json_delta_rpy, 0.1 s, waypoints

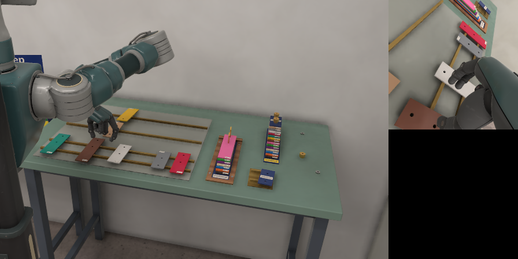R 365 -159 59, 0 -1 -100, -17 -99 1, 55, tips 15 12 125, 23 81 126, 7 81 126, -10 40 66, -21 39 59. Base. Camera -862 -474 768, 88 0 -48, 2 -100 4

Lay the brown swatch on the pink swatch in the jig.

{"arm": {"position": {"x": -3.6, "y": 22.4, "z": -2.4}, "rotation": {"roll": 0.1, "pitch": -0.7, "yaw": -0.9}, "thumb": {"thumb_x": 0.0, "thumb_y": -0.1, "thumb_z": 0.0}, "index": {"index_x": 0.0, "index_y": 0.2, "index_z": 0.0}, "little": {"little_x": -0.5, "little_y": 0.1, "little_z": -0.6}}, "base": {"forward": -0.1, "left": -1.0, "turn_left": 0.0}}
